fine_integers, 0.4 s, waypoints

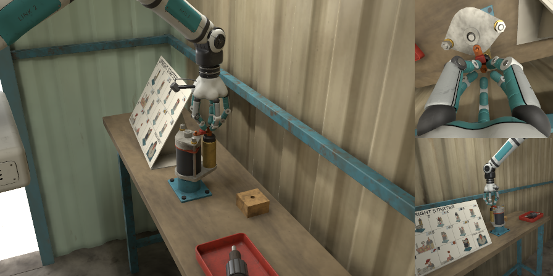R 691 199 213, 0 0 -100, 97 24 0, 27, tips 0 -21 147, 20 -7 147, 13 17 147, -13 18 146, -21 -7 147. Camera 132 -825 757, 42 78 -45, 88 -47 0
69067,19866,21296,19325,24746,-53,2723,0,-2134,14652,2047,-667,14655,1275,1724,14671,-1298,1784,14642,-2050,-661,14672

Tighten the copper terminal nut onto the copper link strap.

69131,19846,21255,7412,30509,-63,2781,0,-2145,14713,2052,-703,14668,1275,1704,14621,-1333,1786,14699,-2062,-666,14669
